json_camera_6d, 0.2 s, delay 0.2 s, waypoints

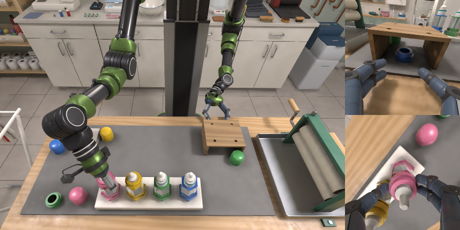R -213 200 605, -2 66 75, -72 -53 44, 47, tips 0 -32 145, 12 31 147, -12 33 147. L 215 25 921, 5 88 -46, -100 3 -5, 56, tips 0 37 145, 12 -36 147, -12 -36 147. Base. Camera 734, 2 -66 -75
{"right": {"position": [-0.213, 0.200, 0.605], "rotation": [-0.690, 0.536, -0.486, -0.723, -0.530, 0.443], "gripper": 0.047, "thumb": [0.000, -0.032, 0.145], "index": [0.012, 0.031, 0.147], "middle": [-0.012, 0.033, 0.147]}, "left": {"position": [0.215, 0.025, 0.921], "rotation": [0.031, -0.465, -0.885, -0.998, 0.032, -0.052], "gripper": 0.056, "thumb": [0.000, 0.037, 0.145], "index": [0.012, -0.036, 0.147], "middle": [-0.012, -0.036, 0.147]}, "base": [0.000, 0.000, 0.000]}

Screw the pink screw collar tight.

{"right": {"position": [-0.213, 0.199, 0.604], "rotation": [-0.690, 0.536, -0.486, -0.723, -0.529, 0.444], "gripper": 0.054, "thumb": [0.000, -0.037, 0.145], "index": [0.012, 0.037, 0.147], "middle": [-0.012, 0.038, 0.147]}, "left": {"position": [0.218, 0.038, 0.909], "rotation": [0.042, -0.448, -0.893, -0.994, 0.068, -0.081], "gripper": 0.056, "thumb": [0.000, 0.038, 0.145], "index": [0.012, -0.036, 0.147], "middle": [-0.012, -0.036, 0.147]}, "base": [0.000, 0.000, 0.000]}
